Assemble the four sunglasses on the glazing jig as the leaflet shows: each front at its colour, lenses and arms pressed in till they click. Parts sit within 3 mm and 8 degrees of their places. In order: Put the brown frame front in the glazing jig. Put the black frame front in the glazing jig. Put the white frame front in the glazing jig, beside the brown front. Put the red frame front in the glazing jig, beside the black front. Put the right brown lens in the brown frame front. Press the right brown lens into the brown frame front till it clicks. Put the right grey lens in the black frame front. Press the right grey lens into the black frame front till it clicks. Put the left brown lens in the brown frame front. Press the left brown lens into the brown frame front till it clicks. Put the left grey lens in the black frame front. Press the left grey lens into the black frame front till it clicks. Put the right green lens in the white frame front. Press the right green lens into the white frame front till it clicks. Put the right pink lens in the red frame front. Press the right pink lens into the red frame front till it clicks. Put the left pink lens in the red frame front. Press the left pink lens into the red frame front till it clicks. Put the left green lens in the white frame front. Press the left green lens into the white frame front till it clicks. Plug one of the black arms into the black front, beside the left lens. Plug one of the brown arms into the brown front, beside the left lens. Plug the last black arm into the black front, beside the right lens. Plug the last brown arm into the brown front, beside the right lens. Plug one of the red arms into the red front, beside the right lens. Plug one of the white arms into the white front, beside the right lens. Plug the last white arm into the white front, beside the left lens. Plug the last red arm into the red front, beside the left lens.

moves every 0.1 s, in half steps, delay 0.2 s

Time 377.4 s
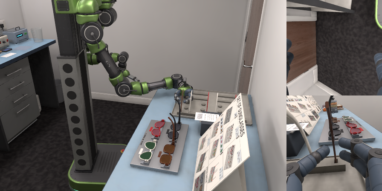C525 R550663575471508405404500529014t500484645i512515647m488515647e465658616 L474701709550585480419553525126t500575645i512426647m488426647e375643726

R493498490
hold
R498498499
hold
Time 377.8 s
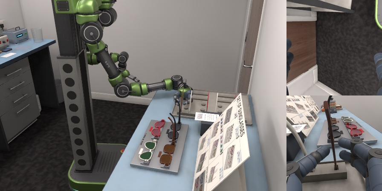C525 R549663572470508405405499530014t500484645i512515647m488515647e464659615 L474701709550585480419553525126t500575645i512426647m488426647e375643726

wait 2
R499498502t500504500i500496500m500495500
Rt500505500i500495500m500494500
Rt500505500i500495500m500494500
R499496502t500505500i500495500m500494500
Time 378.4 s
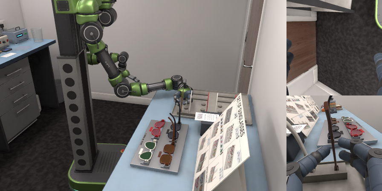C525 R549663572470508405405499530008t500487646i512512647m488512647e464659615 L474701709550585480419553525126t500575645i512426647m488426647e375643726

R499490502t500505500i500495500m500494500
R499480502t500503500i500495500m500498499
R499470502t500503499i500498499m500497498
R499464502t500506497i500496498m500494497
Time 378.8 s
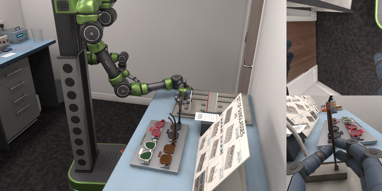C525 R550662572470508405405499530001t500490646i512508647m488508648e465659615 L474701709550585480419553525126t500575645i512426647m488426647e375643726

R499460504t500510495i500494496m500491496
R499460504t500510495i500493496
R498470503i500492496m500491496
R497482500i500492497
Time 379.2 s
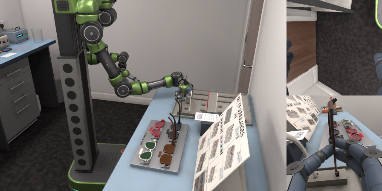C525 R550656573470508405405500530000t500492645i512508646m488508647e465658615 L474701709550585480419553525126t500575645i512426647m488426647e375643726

hold
hold
hold
R504494518
R512488540498498499500
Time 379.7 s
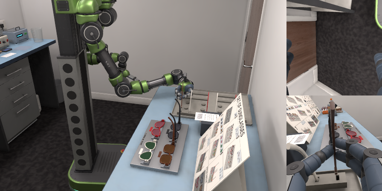C525 R550654573470508405405499530000t500492645i512508646m488508647e465658615 L474701709550585480419553525126t500575645i512426647m488426647e375643726

R528472565498488493500
R544454577497476485500
R563428556492458471500
R575410517486442462500
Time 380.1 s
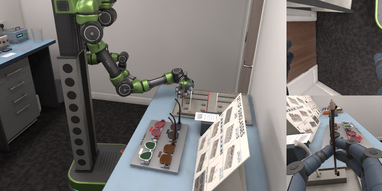C525 R553652579473507404404501527000t500492645i512508646m488508647e468657618 L474701709550585480419553525126t500575645i512426647m488426647e375643726

R567406458482438458500
R551410408478440460500
R527422367476448466500
R507434346475454473500
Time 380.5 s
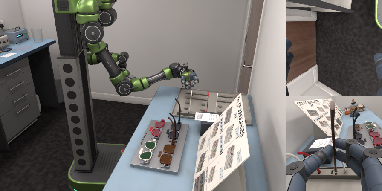C525 R565639581503503400402522498000t500492645i512508646m488508647e463659616 L474701709550584480419553525126t500575645i512426647m488426647e375643726

R489444337476458479500
R477450336478460483500
R464454336480460487500
R454458336482460491500
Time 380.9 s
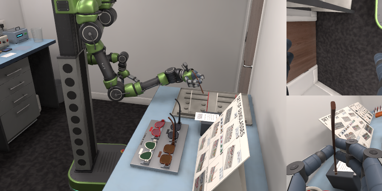C525 R568628557527489404411534471000t500492645i512508646m488508647e452663607 L474701709550585480419553525126t500575645i512426647m488426647e375643726

R444462333484460498500
R437468333485458503500
R428482331487458510500
R421498333489458517500
